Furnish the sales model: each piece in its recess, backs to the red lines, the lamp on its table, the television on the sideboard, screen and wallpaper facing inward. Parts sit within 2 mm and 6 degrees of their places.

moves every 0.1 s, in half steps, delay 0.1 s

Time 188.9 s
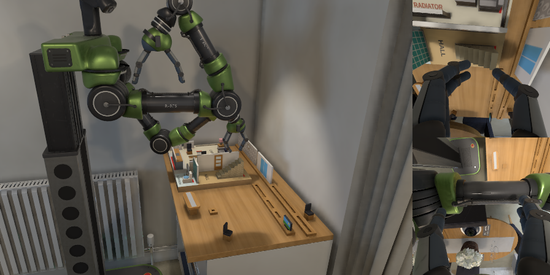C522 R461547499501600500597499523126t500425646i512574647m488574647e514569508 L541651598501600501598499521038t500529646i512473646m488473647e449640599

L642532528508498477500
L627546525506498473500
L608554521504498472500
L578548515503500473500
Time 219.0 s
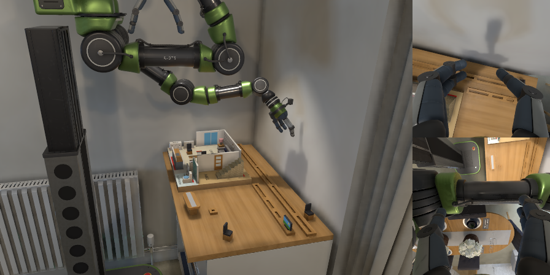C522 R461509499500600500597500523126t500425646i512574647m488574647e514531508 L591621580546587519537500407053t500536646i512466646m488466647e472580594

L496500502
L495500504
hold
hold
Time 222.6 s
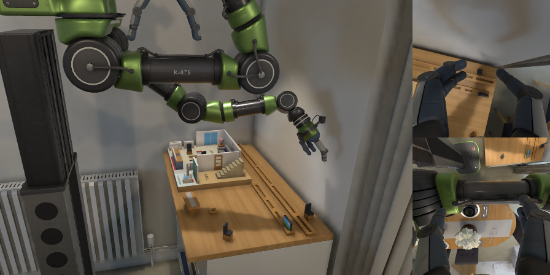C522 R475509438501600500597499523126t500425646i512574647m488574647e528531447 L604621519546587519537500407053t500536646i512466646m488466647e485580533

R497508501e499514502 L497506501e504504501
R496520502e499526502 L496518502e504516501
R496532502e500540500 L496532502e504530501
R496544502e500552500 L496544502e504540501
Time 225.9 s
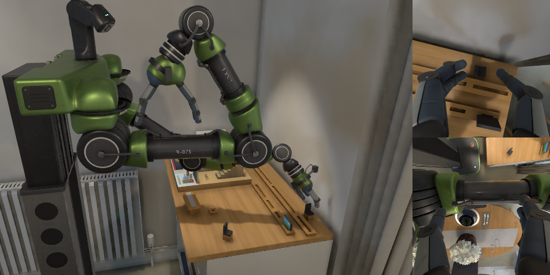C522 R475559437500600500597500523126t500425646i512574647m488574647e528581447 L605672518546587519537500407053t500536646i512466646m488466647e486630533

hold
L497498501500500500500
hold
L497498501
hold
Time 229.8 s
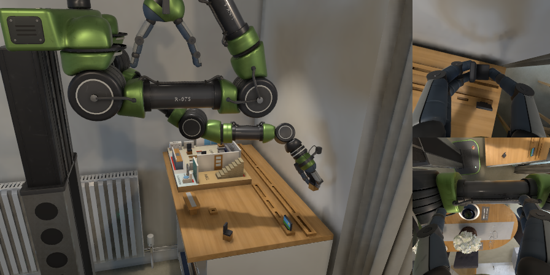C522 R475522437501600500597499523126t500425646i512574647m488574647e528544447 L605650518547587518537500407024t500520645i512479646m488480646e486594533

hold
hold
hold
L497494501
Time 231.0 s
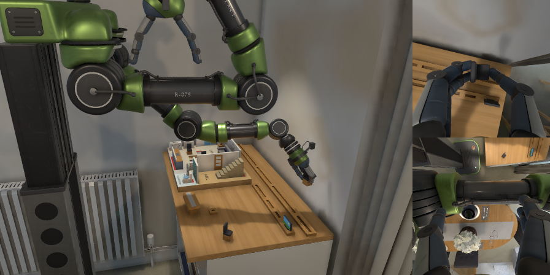C522 R475522437500600500597500523126t500425646i512574647m488574647e528544447 L597649527547587518536500407024t500521645i512479646m488480646e478603537

L409498613
L407498616500504500500
L407498616
L406498615
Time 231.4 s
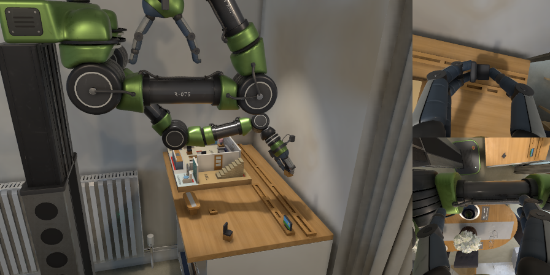C522 R475522438501600500597500523126t500425646i512574647m488574647e528544447 L582649547547586517534500406024t500521645i512479646m488480646e464614546

L406498615500502500500
L407498616500504500500
L407500616
L407500616502504501500
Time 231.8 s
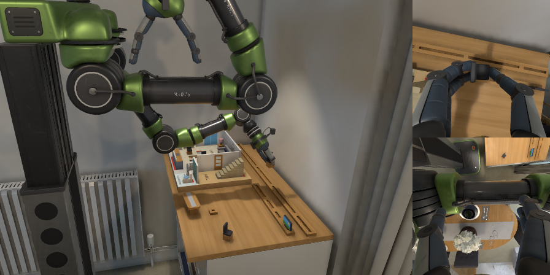C522 R475522438500600500597500523126t500425646i512574647m488574647e528544447 L566649566548586515532499405024t500521645i512479646m488480646e452621552

L406500615
L406498615502502501500
L407498613499502502500
L408498615500504500500
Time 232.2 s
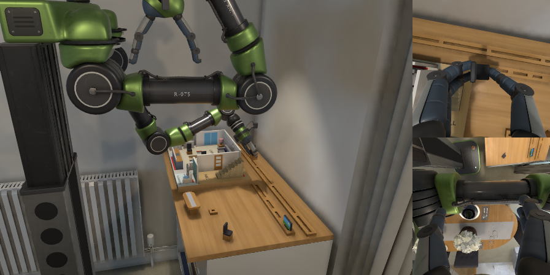C522 R475522438501600500597500523126t500425646i512574647m488574647e528544447 L550649586548586515530500405024t500521645i512479646m488480646e443624557

L408498615
L406498615502504501500
L406498615
L406500615
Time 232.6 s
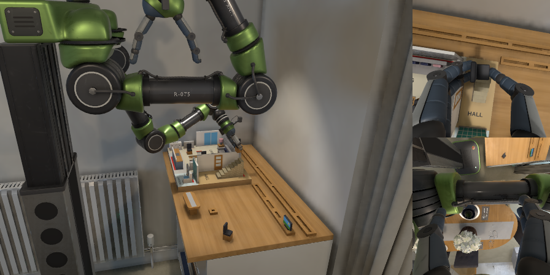C522 R475522438501600500597500523126t500425646i512574647m488574647e528544447 L535649606549586514528500404024t500521645i512479646m488480646e438625563

L407504613499502502500
L407512613499504502500
L408526615
L408542615502504501500
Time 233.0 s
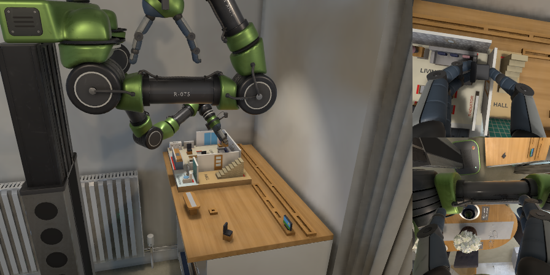C522 R475522438501600500597499523126t500425646i512574647m488574647e528544447 L519651626549587512526499403024t500521645i512479646m488480646e434623571

L407560613
L407570613502502501500
L405578612502502501500
L410576608
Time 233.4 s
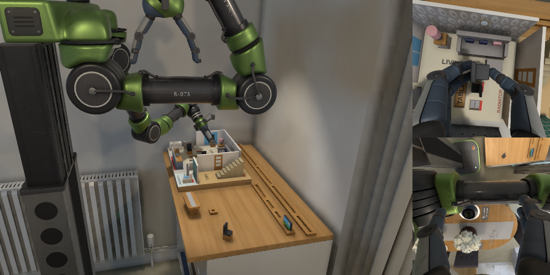C522 R475522438501600500597499523126t500425646i512574647m488574647e528544447 L504663646549587512524499403024t500521645i512479646m488480646e431620580

L418572597502502501500
L431560579502502501500
L451544556
L467528536
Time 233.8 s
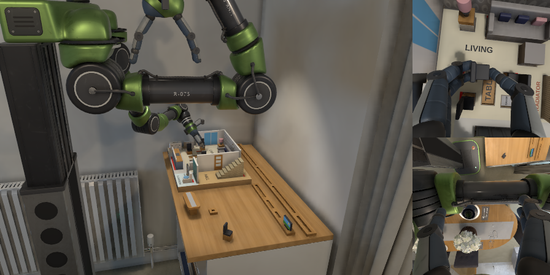C522 R475522438501600500597499523126t500425646i512574647m488574647e528544447 L491675662549586511523500403024t500521645i512479646m488480646e429614591

hold
L492502505
hold
hold
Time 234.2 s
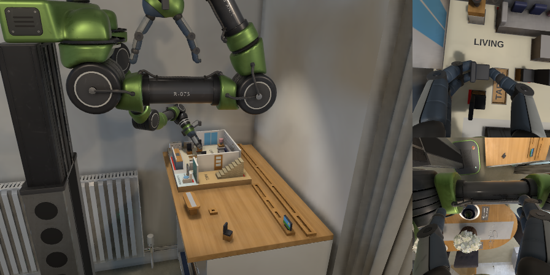C522 R475522438501600500597499523126t500425646i512574647m488574647e528544446 L489676663549587512523500403024t500521645i512479646m488480646e429613594

hold
hold
hold
L501498496
hold
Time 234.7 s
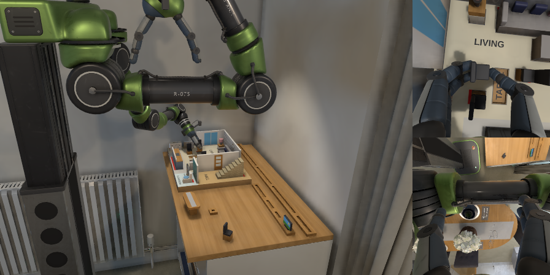C522 R475522438501600500597500523126t500425646i512574647m488574647e528544447 L489676663549587512523500403024t500521645i512479646m488480646e429613594

hold
L501496496
hold
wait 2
L497504498502506501500
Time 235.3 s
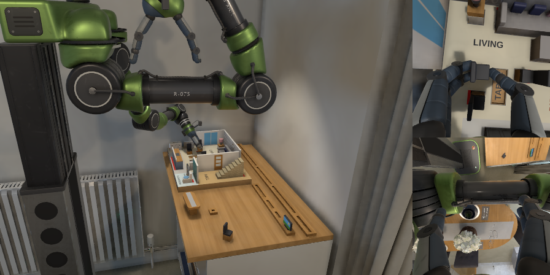C522 R475522438501600500597499523126t500425646i512574647m488574647e528544447 L490676663549587512523500403024t500521645i512479646m488480646e429613593

L496510499503508502500
L496512499503508502500
L497512501
L498510499
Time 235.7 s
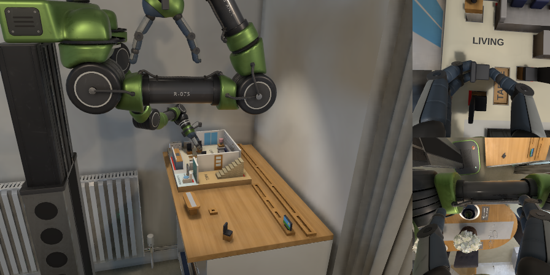C522 R475522438501600500597499523126t500425646i512574647m488574647e528544447 L490678663548587511519502402024t500521645i512479646m488480646e430612595

L498512499
L498510496
L498510496
L498506496
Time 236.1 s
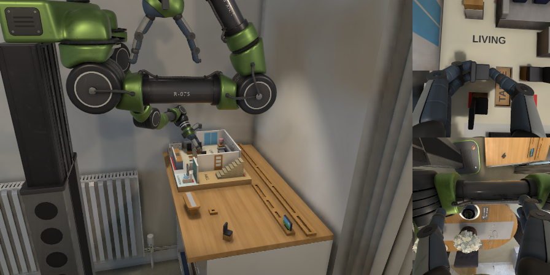C522 R475522438501600500597499523126t500425646i512574647m488574647e528544447 L489680663548587511519502402024t500521645i512479646m488480646e430611595

hold
hold
L498498499t500492498i500507498m500508497
L498494499t500497499i500503499m500503499
L499492497t500501500i500499500m500499500
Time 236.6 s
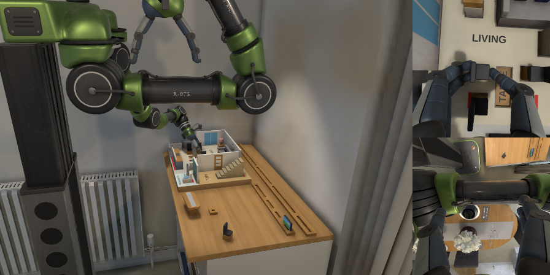C522 R475522438501600500597499523126t500425646i512574647m488574647e528544447 L489681663548587511519502402025t500521645i512479646m488480646e430611595

L499488497t500502500i500498500m500498500
L499484497t500503500i500497500m500497500
L498476496t500504500i500496500m500496500
L498454496t500504500i500496500m500495500
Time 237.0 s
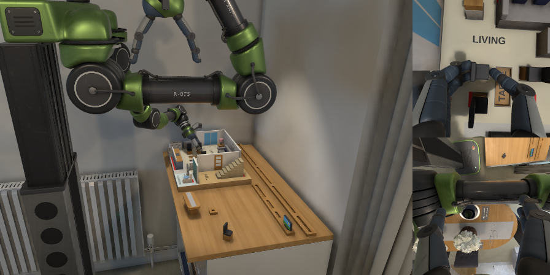C522 R475522438501600500597500523126t500425646i512574647m488574647e528544447 L490679663548587511519502402031t500524645i512476646m488477647e430612595

L499430497501498498500t500503500
L501410496508492495500t500502500
L503404488515488491500
L509404468525490488500
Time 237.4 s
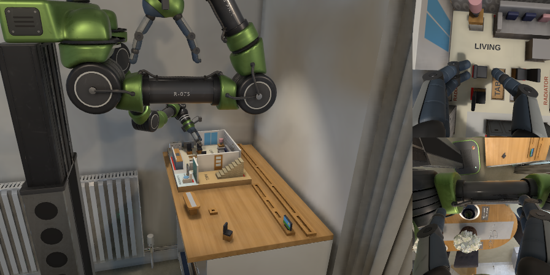C522 R475522438501600500597500523126t500425646i512574647m488574647e528544447 L490666663549586516523505403037t500528645i512473646m488473647e428616590

L521406447531500485500
L536424419540518486500
L551444397550538490500
L560470379563558498500
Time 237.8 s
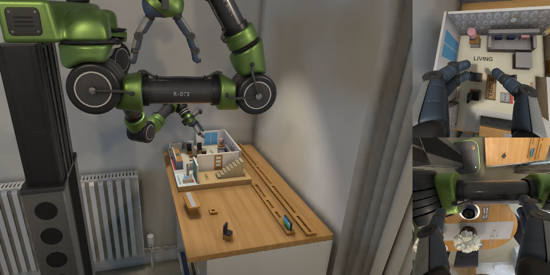C522 R475522438501600500597499523126t500425646i512574647m488574647e528544447 L495652652557576530517525405038t500528645i512473646m488473647e425624575

L565486371573574505500
L564498370581586512500
L560500375584594517500
L557500384585600524500
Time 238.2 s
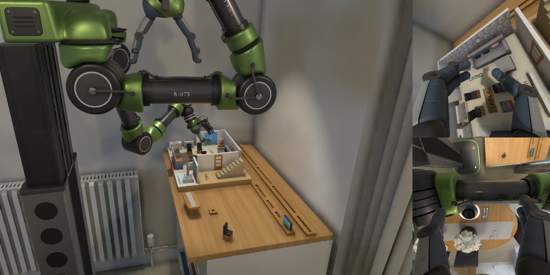C522 R475522438500600500597500523126t500425646i512574647m488574647e528544447 L507651631569565533474564428038t500528645i512473646m488473647e424629559

L554498392583604530500
L551498400579604537500
L552496402572606543500
L552498402568606549500
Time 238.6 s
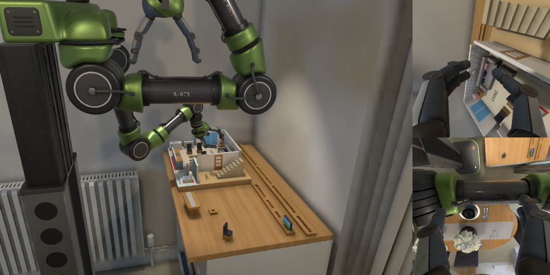C522 R475522438501600500597499523126t500425646i512574647m488574647e528544447 L516650613572567520434574492038t500528645i512473646m488473647e424630552

L553496401564606556500
L556496396558604562500
L561494389553602568500
L569494380547598574500
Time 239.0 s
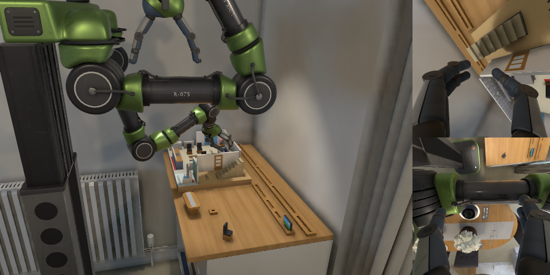C522 R475522438501600500597499523126t500425646i512574647m488574647e528544447 L526650595553585506429540559038t500528645i512473646m488473647e434628550

L573496371542592575500
L576496366536582573500
L575496363529574569500
L573496363522564562500
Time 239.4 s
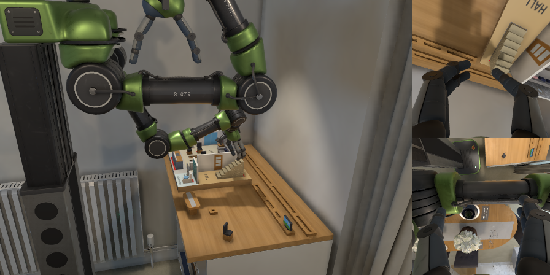C522 R475522438501600500597500523126t500425646i512574647m488574647e528544447 L538651573515598509462497592038t500528645i512473646m488473647e453621544

L573496363516558556500
L570500364511556545500
L570502364509562534500
L567514365508578517500
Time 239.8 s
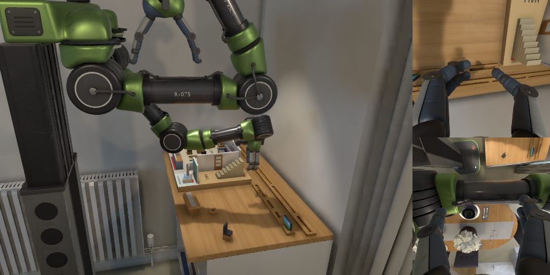C522 R475522437501600500597499523126t500425646i512574647m488574647e528544447 L552651546489598518504482598038t500528645i512473646m488473647e470609533

L567528365504594501500
L564548365502606489500
L563564367498612484500
L562576369497612483500
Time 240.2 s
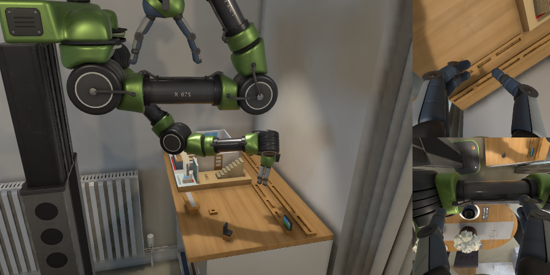C522 R475522437501600500597499523126t500425646i512574647m488574647e528544447 L562657526502597523553479582038t500528645i512473646m488473647e468609523

L563582374494610484500
L558578385490600486500
L550570401490586489500
L534552429491564492500
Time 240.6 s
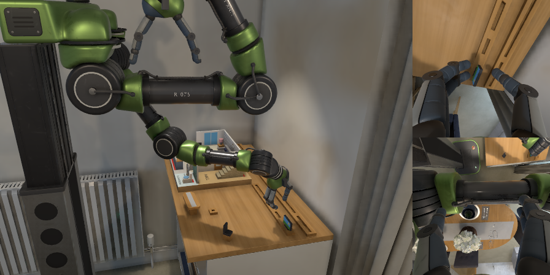C522 R475522437501600500597499523126t500425646i512574647m488574647e528544447 L573671505520597513589477539038t500528645i512473646m488473647e465611520

L522534455493542493500
L511516479494522494500
L504506493495510497500
hold
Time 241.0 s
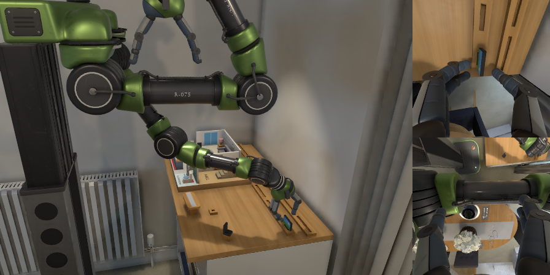C522 R475522437501600500597499523126t500425646i512574647m488574647e528544447 L577675499524597506594475522038t500528645i512473646m488473647e466611520

hold
hold
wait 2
L495498504
hold
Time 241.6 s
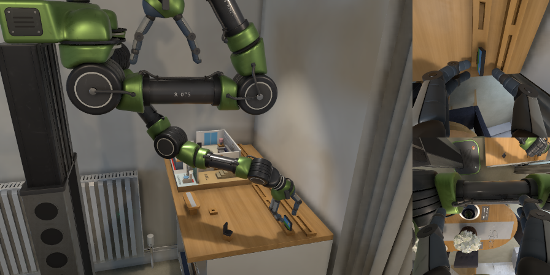C522 R475522437500600500597500523126t500425646i512574647m488574647e528544447 L577675499524597505594475521038t500528645i512473646m488473647e466611521

hold
L498498503
hold
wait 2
L496508502
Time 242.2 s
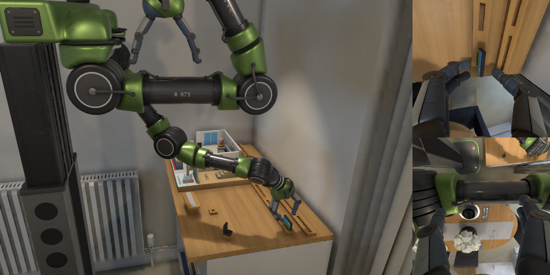C522 R475522437501600500597499523126t500425646i512574647m488574647e528544447 L577676499524597505594475521038t500528645i512473646m488473647e465611521

L496520502500498500500
L496532502
L496536502
L496532502
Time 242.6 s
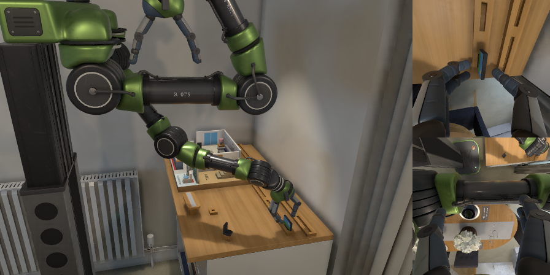C522 R475522437501600500597499523126t500425646i512574647m488574647e528544447 L576679500524597506594475522038t500528645i512473646m488473647e467610520

L497526501
L497518501
L497512501
hold
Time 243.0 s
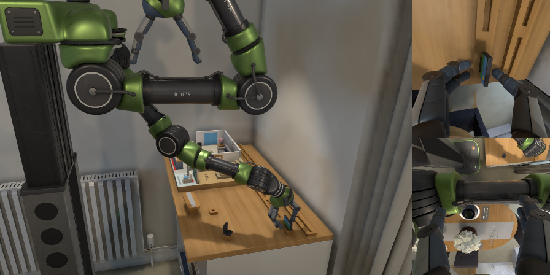C522 R475522437501600500597500523126t500425646i512574647m488574647e528544447 L576684500524597506594475522038t500528645i512473646m488473647e468609520

hold
hold
Lt500493500i500505501m500505500
Li500509498m500509498
Lt500493501i500509498m500509498
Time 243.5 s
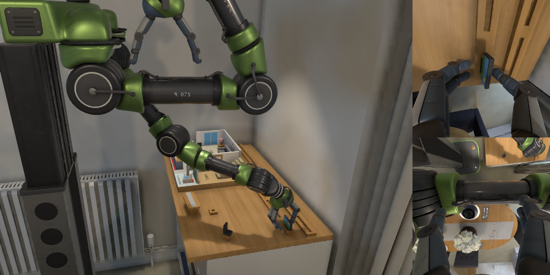C522 R475522437501600500597499523126t500425646i512574647m488574647e528544447 L576685500524597506594475522033t500525645i512475647m488475647e468609520

Lt500494500i500509497m500509497
Li500509497m500509497
Li500509497m500509497
Li500509497m500509497
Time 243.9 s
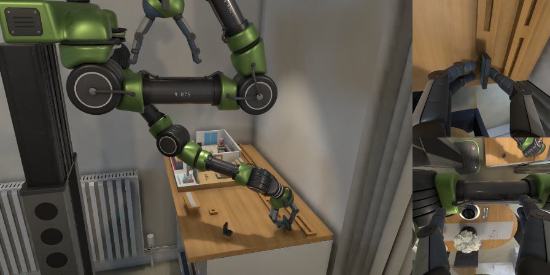C522 R475522437501600500597499523126t500425646i512574647m488574647e528544447 L576685500524597506594475522015t500518646i512486643m488486643e468609520

Li500509496m500509496
Li500508496m500508496
Li500508496m500508496
Li500508496m500508496
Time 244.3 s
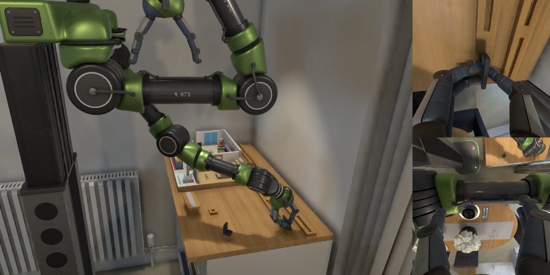C522 R475522437501600500597499523126t500425646i512574647m488574647e528544447 L576685500524597506594475522005t500518646i512496639m488495639e468609520

Li500508495m500508495
Lt500497499i500508495m500508495
L496496502t500494498i500508495m500508495
L498488503t500491497i500507495m500507495
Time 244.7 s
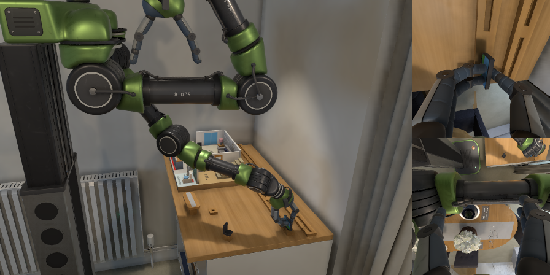C522 R475522437500600500597500523126t500425646i512574647m488574647e528544447 L576685500524597506594475522002t500521646i512501636m488501636e468609520

L497474505t500488496i500507495m500507495
L491450511501498498500
L482430520501494498500
L469414540501490498500
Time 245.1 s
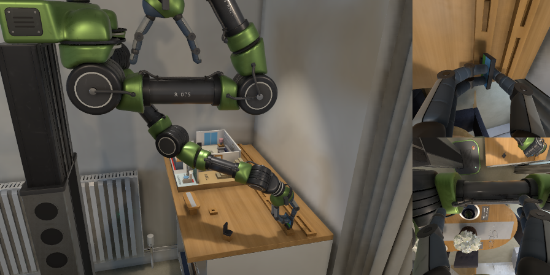C522 R475522437500600500597500523126t500425646i512574647m488574647e528544447 L576680500525597506594475523002t500521646i512502635m488502635e465612521

L455406561500484500500t500493498i500505499m500505499
L436402587500478500500t500490497m500504500
L424404606500472500500t500488497m500504500
L416410617500470500500t500487496m500505499
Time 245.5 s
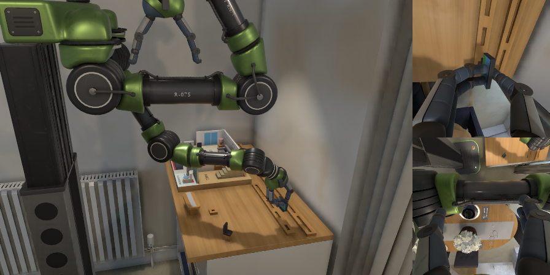C522 R475522437500600500597500523126t500425646i512574647m488574647e528544447 L568664511525597508591474532002t500522647i512503636m488503636e454620527

L414420621500468500500i500505498m500506497
L413442622501468498500m500508495
L413466622503466499500
L411486621503468499500
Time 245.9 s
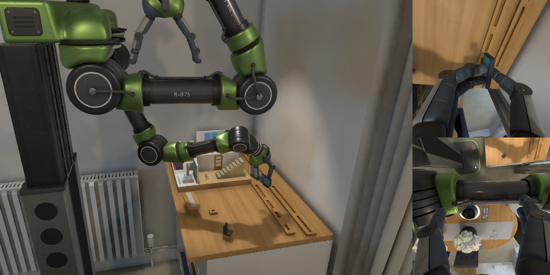C522 R475522437500600500597500523126t500425646i512574647m488574647e528544447 L554651531524596512584473548002t500521647i512503636m488503637e443625534

L413494622502468501500
L413498622502468501500
L413500622502466501500
L414500621503466499500
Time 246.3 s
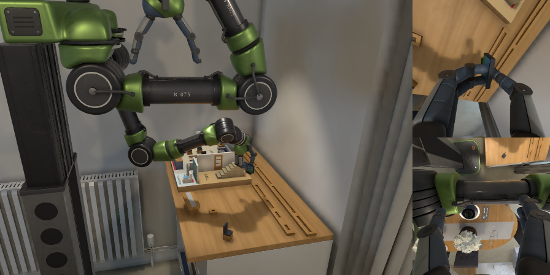C522 R475522437500600500597500523126t500425646i512574647m488574647e528544447 L540650552521596517573473562001t500521647i512503636m488503637e432629539

L414500621503468499500
L414498621503468499500
L412498620503468499500
L412500620503468499500
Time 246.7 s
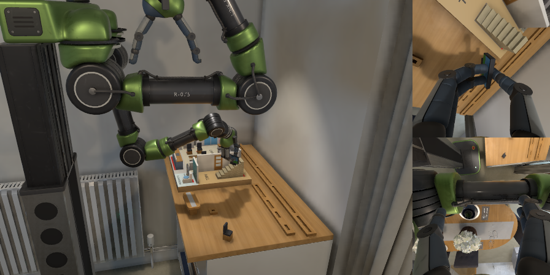C522 R475522438501600500597500523126t500425646i512574647m488574647e528544447 L525650573518596521560472575001t500521647i512503636m488503637e422631542

L412500620503468499500
L414498621503468499500
L412498620502468501500
L415498619502468501500
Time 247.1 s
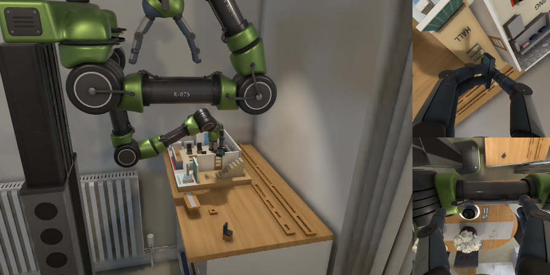C522 R475522438501600500597499523126t500425646i512574647m488574647e528544447 L510650593514596525545471585001t500521647i512503636m488503637e416631542

L413500618502468501500
L415500619503468499500
L414498621503468499500
L414498621503468499500
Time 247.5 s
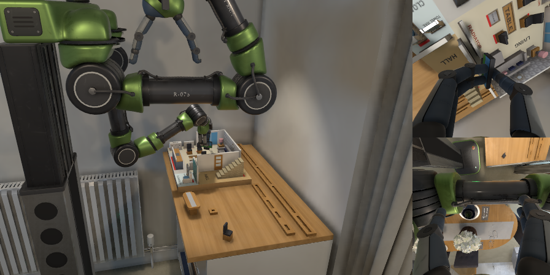C522 R475522438501600500597500523126t500425646i512574647m488574647e528544447 L496651614509596527528471592001t500521647i512503636m488503637e415631543

L414498621503468499500
L414500621504468501500
L415500619503468502500
L415508619502468501500
